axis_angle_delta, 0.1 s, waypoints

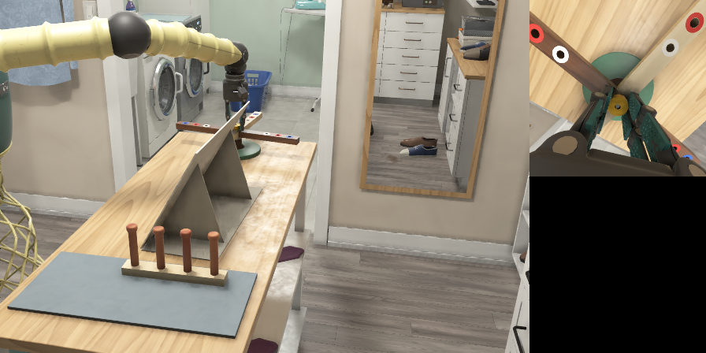R 823 284 102, 1 0 -100, -100 -8 -1, 27. Camera 891 -1576 715, 2 92 -40, 100 -1 1

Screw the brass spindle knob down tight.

position: 0.0 -0.1 -0.1; rotation: -0.06 0.22 0.97 0.7; gripper: 4.2
